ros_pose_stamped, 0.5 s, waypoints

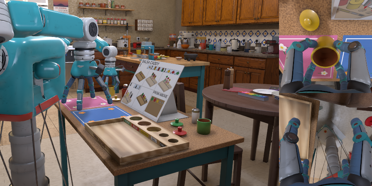R 353 -249 986, 1 1 -100, -100 0 -1, 126, tips 0 -73 123, 72 0 123, 0 72 123, -72 0 123. L 279 492 876, -1 0 -100, 98 -21 -1, 52, tips 0 32 123, 32 0 123, 0 -34 123, -33 0 123. Base. Camera 582 -1018 1183, -8 97 -21, 100 9 1
right_pose: {position: {x: 0.3531, y: -0.2488, z: 0.9858}, orientation: {x: -0.707, y: 0.707, z: 0.000, w: 0.009}}
right_gripper: {position: 0.1261}
right_thumb: {thumb_x: 0.0000, thumb_y: -0.0726, thumb_z: 0.1232}
right_index: {index_x: 0.0724, index_y: 0.0000, index_z: 0.1233}
right_middle: {middle_x: 0.0000, middle_y: 0.0724, middle_z: 0.1233}
right_ring: {ring_x: -0.0724, ring_y: 0.0000, ring_z: 0.1233}
left_pose: {position: {x: 0.2787, y: 0.4922, z: 0.8764}, orientation: {x: -0.777, y: -0.629, z: 0.003, w: 0.004}}
left_gripper: {position: 0.0525}
left_thumb: {thumb_x: 0.0000, thumb_y: 0.0319, thumb_z: 0.1232}
left_index: {index_x: 0.0320, index_y: 0.0000, index_z: 0.1225}
left_middle: {middle_x: 0.0000, middle_y: -0.0339, middle_z: 0.1227}
left_ring: {ring_x: -0.0329, ring_y: 0.0000, ring_z: 0.1227}
base: {forward: 0.0000, left: 0.0000, turn_left: 0.000}

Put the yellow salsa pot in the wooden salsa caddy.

right_pose: {position: {x: 0.3532, y: -0.2490, z: 0.9858}, orientation: {x: -0.707, y: 0.707, z: 0.001, w: 0.009}}
right_index: {index_x: 0.0723, index_y: 0.0000, index_z: 0.1233}
right_middle: {middle_x: 0.0000, middle_y: 0.0723, middle_z: 0.1233}
right_ring: {ring_x: -0.0723, ring_y: 0.0000, ring_z: 0.1233}
left_pose: {position: {x: 0.3736, y: 0.3230, z: 0.8758}, orientation: {x: -0.776, y: -0.630, z: 0.004, w: 0.002}}
left_gripper: {position: 0.0380}
left_thumb: {thumb_x: 0.0000, thumb_y: 0.0191, thumb_z: 0.1193}
left_index: {index_x: 0.0162, index_y: 0.0000, index_z: 0.1172}
left_middle: {middle_x: 0.0000, middle_y: -0.0161, middle_z: 0.1173}
left_ring: {ring_x: -0.0159, ring_y: 0.0000, ring_z: 0.1173}
